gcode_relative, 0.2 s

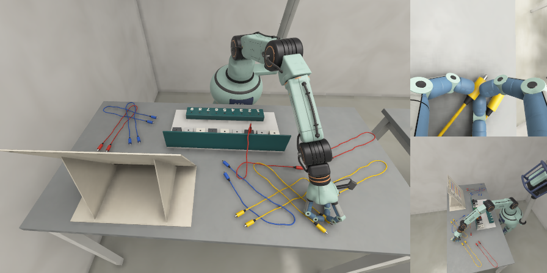R 769 112 8, 56 22 -80, 69 -66 30, 10, tips 0 -15 132, 9 5 129, -12 8 132. Base. Camera 950 -306 688, -67 6 -74, 11 99 -2

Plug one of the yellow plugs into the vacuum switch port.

G91 G1 X-0.2 Y0.0 Z5.4 A0.0 B0.0 C0.0 S0.0
M100 (thumb) 0.0 1.0 -0.4
M100 (index) -1.5 -0.6 -0.5
